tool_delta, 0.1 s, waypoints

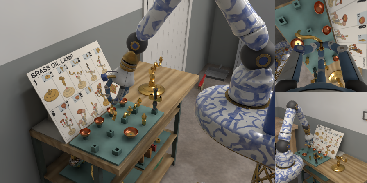R -84 562 918, -34 94 3, -16 -9 98, 10, tips 0 -12 146, 11 7 146, -12 8 147. Base. Camera 712, 1 49 87, 100 -1 0

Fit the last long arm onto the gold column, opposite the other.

R492523492495505474490t500516491i477489485m523486483 B500500501
